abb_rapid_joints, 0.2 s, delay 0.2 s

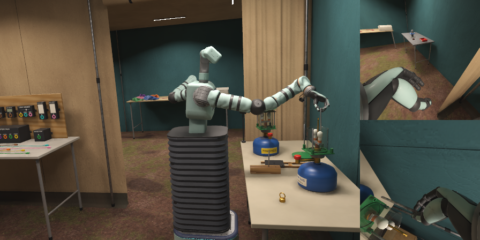R joints 75 21 -15 55 20 -121 41, 669 -321 377, -20 -73 -65, 97 -24 -2, 2, tips 13 32 104, 18 47 104, 3 46 102. L joints -67 23 92 115 124 -86 74, -2 622 387, 65 -19 -74, -8 -98 19, 30, tips 13 -18 104, 18 -61 105, 3 -60 105. Torso joints 262. Base. Camera 244 -1858 638, -20 96 -18, 98 19 -7
T_ROB_R: MoveAbsJ [75.3,21.0,-14.5,54.5,20.2,-120.9,41.1], vmax, fine, tool0;
T_ROB_R: g_MoveTo 2.0;
T_ROB_R: Set_thumb [13.2,32.3,104.1];
T_ROB_R: Set_index [18.2,47.3,104.1];
T_ROB_R: Set_middle [3.4,46.5,102.0];
T_ROB_L: MoveAbsJ [-66.6,23.4,92.5,115.2,123.6,-85.8,73.8], vmax, fine, tool0;
T_ROB_L: g_MoveTo 30.1;
T_ROB_L: Set_thumb [12.8,-17.9,104.3];
T_ROB_L: Set_index [17.8,-60.7,105.2];
T_ROB_L: Set_middle [3.4,-60.5,105.4];
Set_torso [262.0];
Set_base [0.0,0.0,0.0];

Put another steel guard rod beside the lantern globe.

T_ROB_R: MoveAbsJ [76.3,21.8,-16.9,42.6,17.2,-112.1,44.1], vmax, fine, tool0;
T_ROB_R: g_MoveTo 0.0;
T_ROB_R: Set_thumb [13.5,35.0,103.4];
T_ROB_R: Set_index [18.0,46.1,103.5];
T_ROB_R: Set_middle [3.5,45.9,101.8];
T_ROB_L: g_MoveTo 30.2;
T_ROB_L: Set_thumb [12.9,-17.7,104.3];
T_ROB_L: Set_index [17.7,-60.2,105.2];
T_ROB_L: Set_middle [3.5,-61.0,105.4];
Set_base [0.0,-0.1,0.0];
